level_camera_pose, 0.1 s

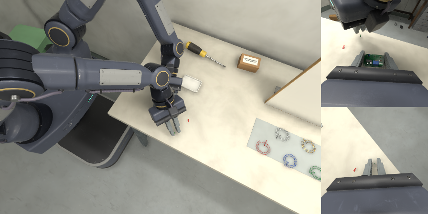R 40 612 163, 28 82 -50, -87 0 -49, 14. L 1 634 263, -16 49 -85, -98 0 18, 59. Camera 649, -2 92 38, 100 2 0
R510653291528582450413500451014 L500659316484549415402500518059

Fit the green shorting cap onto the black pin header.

R510654291 L500659316484550415402500518049
